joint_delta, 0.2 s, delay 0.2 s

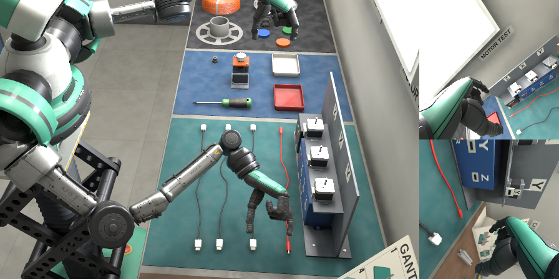R joints 47 18 -46 86 -20 -97 10, 591 -238 975, -1 -81 -59, 100 -1 0, 52, tips 15 1 125, 15 92 126, 7 44 74, -10 40 66, -22 40 60. L joints 96 20 -49 77 47 -107 36, 584 115 1277, 0 9 -100, -100 0 0, 52, tips 15 -1 125, 15 -92 126, 7 -44 74, -10 -40 66, -21 -39 60. Torso joints 309. Base. Camera 499 -865 1840, -6 73 -68, 100 7 0

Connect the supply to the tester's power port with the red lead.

R528411474288468610576475t500517500i500481500m500500500r500500501l500500500 L410553412593414522485474t500482500i500519500m500500500r499499500l500500500 B500500500
